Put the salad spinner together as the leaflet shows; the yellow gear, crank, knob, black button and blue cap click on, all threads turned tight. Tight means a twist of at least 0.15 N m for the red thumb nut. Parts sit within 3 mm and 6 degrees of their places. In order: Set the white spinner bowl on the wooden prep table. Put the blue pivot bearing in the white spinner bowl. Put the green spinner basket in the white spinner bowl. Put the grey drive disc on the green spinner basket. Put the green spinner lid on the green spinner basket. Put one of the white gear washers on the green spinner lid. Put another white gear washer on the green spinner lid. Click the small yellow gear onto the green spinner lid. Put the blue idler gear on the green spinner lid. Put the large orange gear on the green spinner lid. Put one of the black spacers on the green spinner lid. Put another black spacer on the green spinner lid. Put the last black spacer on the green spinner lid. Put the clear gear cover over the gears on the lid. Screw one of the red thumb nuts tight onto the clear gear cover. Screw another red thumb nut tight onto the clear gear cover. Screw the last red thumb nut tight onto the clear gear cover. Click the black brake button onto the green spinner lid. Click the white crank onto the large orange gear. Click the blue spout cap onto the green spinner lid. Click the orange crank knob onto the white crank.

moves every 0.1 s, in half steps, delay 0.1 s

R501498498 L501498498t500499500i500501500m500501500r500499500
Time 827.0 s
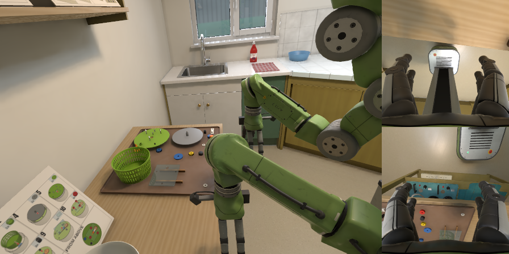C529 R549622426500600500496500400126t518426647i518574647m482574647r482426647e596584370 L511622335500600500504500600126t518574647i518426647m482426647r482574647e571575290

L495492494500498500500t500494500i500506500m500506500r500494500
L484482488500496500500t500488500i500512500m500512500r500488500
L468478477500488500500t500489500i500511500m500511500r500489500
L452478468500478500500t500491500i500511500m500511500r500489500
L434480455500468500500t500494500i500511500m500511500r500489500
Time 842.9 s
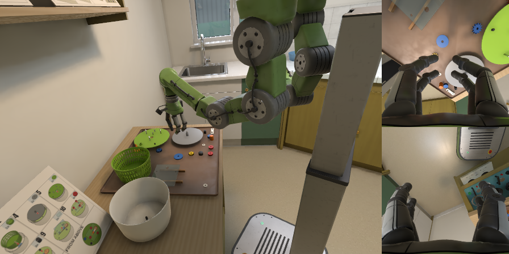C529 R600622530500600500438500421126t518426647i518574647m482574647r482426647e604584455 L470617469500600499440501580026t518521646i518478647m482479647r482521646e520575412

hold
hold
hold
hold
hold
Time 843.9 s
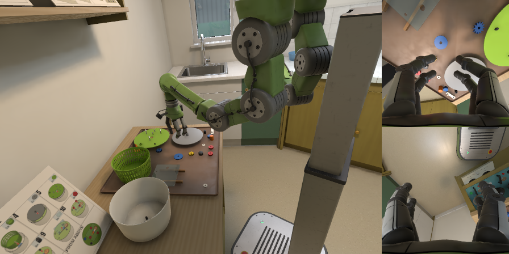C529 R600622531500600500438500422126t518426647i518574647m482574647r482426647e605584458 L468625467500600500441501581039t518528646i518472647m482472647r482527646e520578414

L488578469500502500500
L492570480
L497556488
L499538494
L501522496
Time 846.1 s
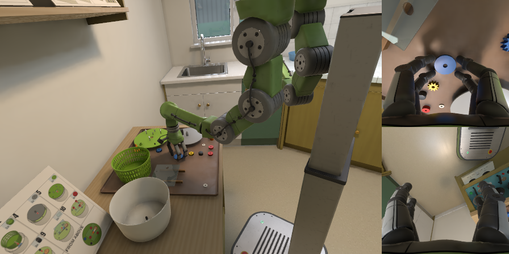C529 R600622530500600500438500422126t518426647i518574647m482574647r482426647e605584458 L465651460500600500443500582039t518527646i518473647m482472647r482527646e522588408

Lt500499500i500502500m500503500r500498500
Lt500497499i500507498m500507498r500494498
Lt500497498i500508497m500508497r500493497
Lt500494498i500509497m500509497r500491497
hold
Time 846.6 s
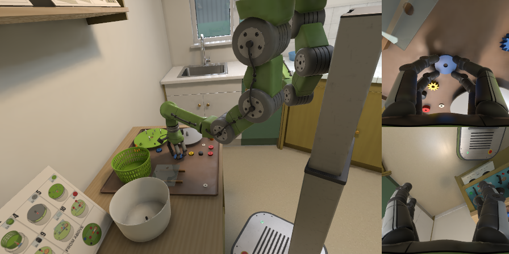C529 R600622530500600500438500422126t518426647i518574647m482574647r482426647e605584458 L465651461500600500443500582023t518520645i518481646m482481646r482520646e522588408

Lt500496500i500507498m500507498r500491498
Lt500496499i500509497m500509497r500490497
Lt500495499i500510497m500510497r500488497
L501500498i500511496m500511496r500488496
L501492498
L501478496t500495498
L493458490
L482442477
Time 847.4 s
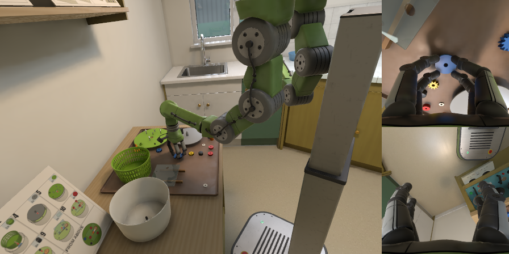C529 R600622530500600500438500422126t518426647i518574647m482574647r482426647e605584458 L465649460500600500443500582021t518518645i518481646m482482646r482520646e522587408

L466432455
L452432433
L442438416
L439444404497500500500
L441452394
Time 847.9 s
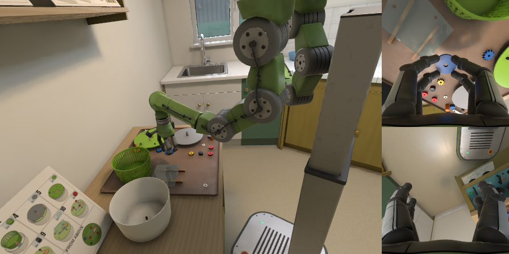C529 R600622530500600500438500422126t518426647i518574647m482574647r482426647e605584458 L456633448500600501443499582021t518518645i518481646m482482646r482520646e519583405

L447456385
L455460381
L462462379
L471466376
L481470373
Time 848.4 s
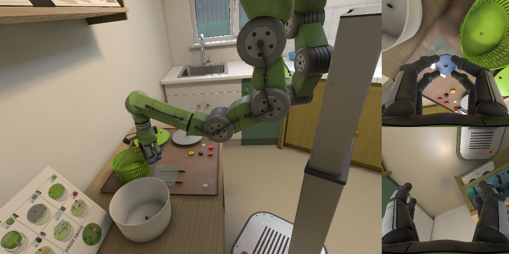C529 R600622530500600500438500422126t518426647i518574647m482574647r482426647e605584458 L443622419499600501443499582021t518518645i518481646m482482646r482520646e515578398

L491472373
L501474372498498499500
L511476375
L521482385
L523494420
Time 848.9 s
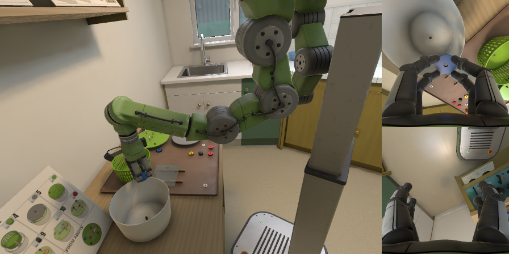C529 R600622530500600500438500422126t518426647i518574647m482574647r482426647e605584458 L441615386500600501442499582021t518518645i518481646m482482646r482520646e515573389

L518506458
L509522484
L505538496
L503560500
L503576500
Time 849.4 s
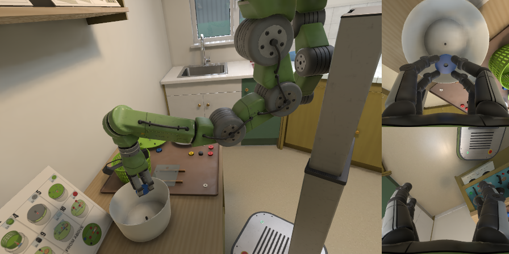C529 R600622530500600500438500422126t518426647i518574647m482574647r482426647e605584458 L444619375500600500442500582021t518518645i518481646m482482646r482520646e518574386

L501578498
L503570500
L502556501
L503544500
L502528501
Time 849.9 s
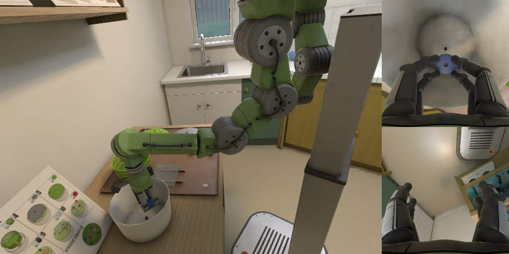C529 R600622530500600500438500422126t518426647i518574647m482574647r482426647e605584458 L444637375501600500442500582021t518518645i518481646m482482646r482520646e520582386

L503516500
hold
hold
L503500500
hold
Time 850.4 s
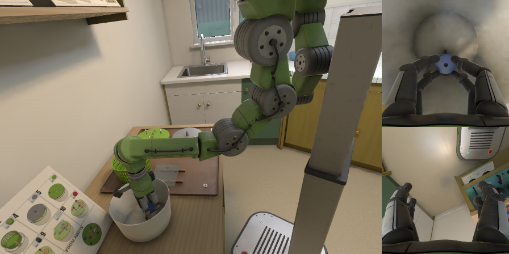C529 R600622530500600500438500422126t518426647i518574647m482574647r482426647e605584458 L444641375500600500442500582021t518518645i518481646m482482646r482520646e520583386

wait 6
L500500497
L495502494
L493504493
L492504494
L495504494
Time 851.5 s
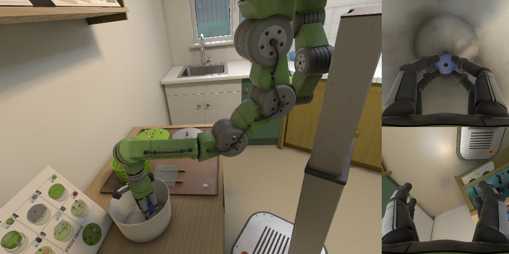C529 R600622530500600500438500422126t518426647i518574647m482574647r482426647e605584458 L443642374500600500442500582021t518518645i518481646m482482646r482520646e519583386

L495506494
L495506494
L495504494
L496504495
L498506496
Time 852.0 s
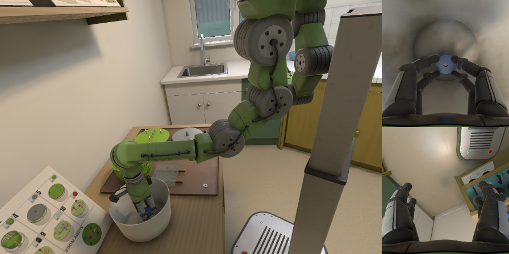C529 R600622530500600500438500422126t518426647i518574647m482574647r482426647e605584458 L441644373500600500442500582021t518518645i518481646m482482646r482520646e517583386

L500506497
L500506497
L501506498
L501506498
L503508500
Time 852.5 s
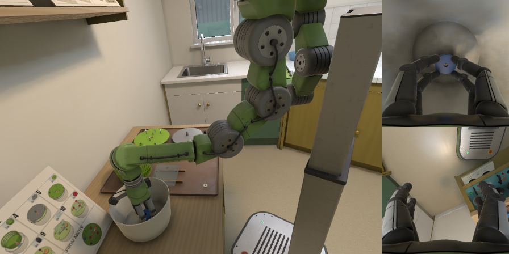C529 R600622530500600500438500422126t518426647i518574647m482574647r482426647e605584458 L441646372500600500442500582021t518518645i518481646m482482646r482520646e517584385

L503508500
L502508501
L502508501
L503508500
L501508498
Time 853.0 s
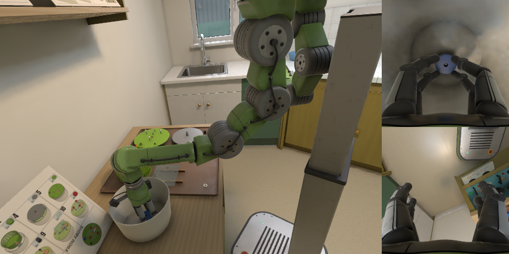C529 R600622530500600500438500422126t518426647i518574647m482574647r482426647e605584458 L441648372500600500442500582021t518518645i518481646m482482646r482520646e517584385

L501508498
L502508501
L502508501
hold
hold
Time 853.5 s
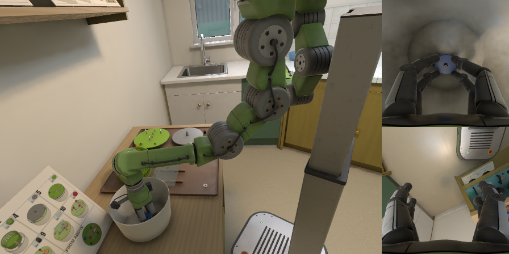C529 R600622530500600500438500422126t518426647i518574647m482574647r482426647e605584458 L441651372500600500442500582021t518518645i518481646m482482646r482520646e517585385

hold
Lt500498499i500507498m500506498r500492497
Lt500504501i500499500m500499500r500500499
Lt500508502i500494501m500493501r500505501
Lt500508502i500492501m500492501r500506501
Lt500507501
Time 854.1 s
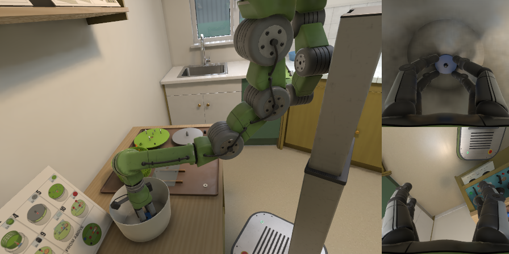C529 R600622530500600500438500422126t518426647i518574647m482574647r482426647e605584458 L441651372500600500442500582028t518523646i518478646m482478646r482522646e517585385

Lt500502500i500497500
Lm500499500r500501500
L501496498
L503486500t500499500
L503472500
L503450500
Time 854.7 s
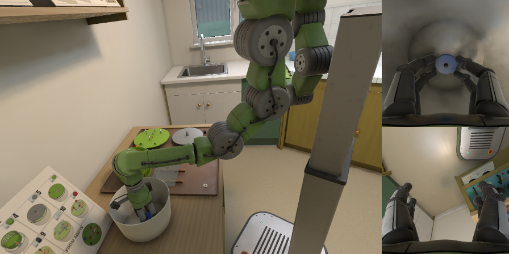C529 R600622530500600500438500422126t518426647i518574647m482574647r482426647e605584458 L441650372500600500442500582036t518526647i518474646m482474647r482526647e517585385

L501430498
L503410500
L500394503t500503500i500497500m500497500r500502500
L494394518t500508500i500492500m500492500r500508500
L488406538t500513500i500487500m500487500r500513500
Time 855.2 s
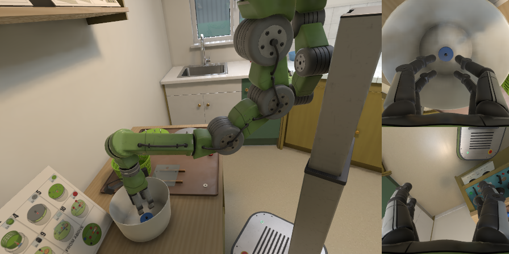C529 R600622530500600500438500422126t518426647i518574647m482574647r482426647e605584458 L441631372499600500442500582037t518526647i518473646m482474647r482527647e516579385

L474438570t500516500i500484500m500483500r500517500
L463470599t500517500i500482500m500482500r500518500
L457492614t500518500i500481500m500482500r500519500
L457500614t500515500i500484500m500485500r500515500
L457504614
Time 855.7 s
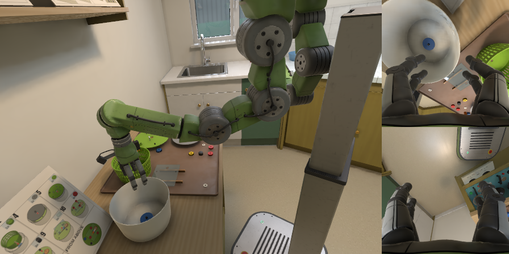C529 R600622530500600500438500422126t518426647i518574647m482574647r482426647e605584458 L433617391500600499442500582084t518550647i518451647m482451647r482550647e508573390

L458508613i500496500
L458510613
L459512611
L462516604
L467518590
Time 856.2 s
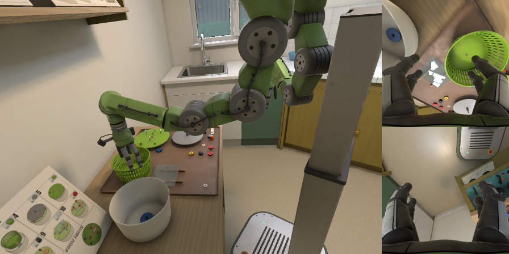C529 R600622530500600500438500422126t518426647i518574647m482574647r482426647e605584458 L421620420501600499442501582102t518559647i518441647m482441647r482558647e495570402

L475520568
L483520552
L491518530
L495512514
L500506503
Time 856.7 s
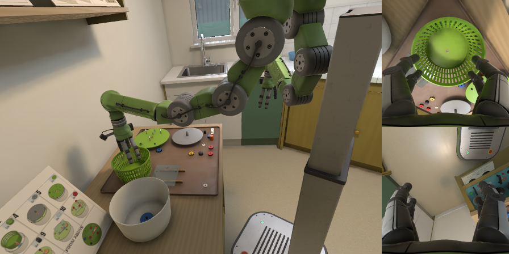C529 R600622530500600500438500422126t518426647i518574647m482574647r482426647e605584457 L415625437501600499442501582102t518559647i518441647m482441647r482558647e487566411

L502502501
hold
hold
L501498498
hold
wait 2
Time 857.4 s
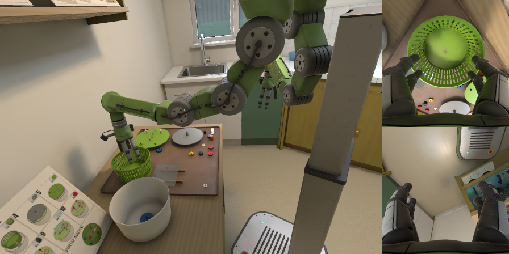C529 R600622530500600500438500422126t518426647i518574647m482574647r482426647e605584457 L414626438500600500442500582102t518559647i518441647m482441647r482558647e487567411

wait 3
L501510498500502500500
L501524498
L501540498
L501550498
L501560498
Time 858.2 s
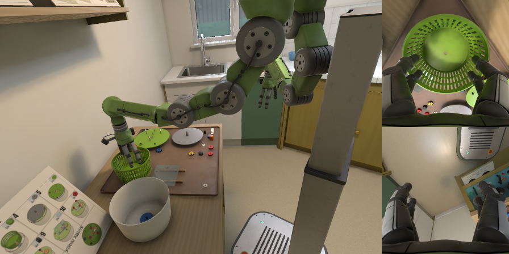C529 R600622530500600500438500422126t518426647i518574647m482574647r482426647e605584457 L414633438500600500443500582102t518559647i518441647m482441647r482558647e486568411

L500562500
L503556500
L503544500
L503530500
L503518500t500502500i500497500m500497500r500503500
